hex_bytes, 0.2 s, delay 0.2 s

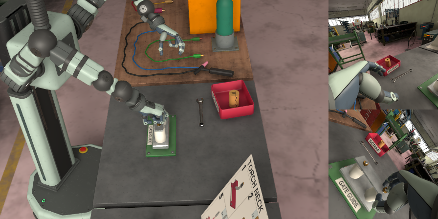R -126 1151 1277, 0 100 0, 99 0 13, 14, tips 14 21 90, 14 58 92, 6 37 62, -9 34 55. L -62 1058 1583, -4 77 -64, -100 -1 6, 60, tips 13 -3 104, 20 -75 106, 5 -76 106, -9 -34 55. Base. Camera 1247, -5 65 76, 100 8 0

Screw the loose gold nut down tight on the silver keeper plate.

77881C803800800800D388008008008008008008008008008008008008007FA80480080080041E800800800800800800800800800800800800800800800
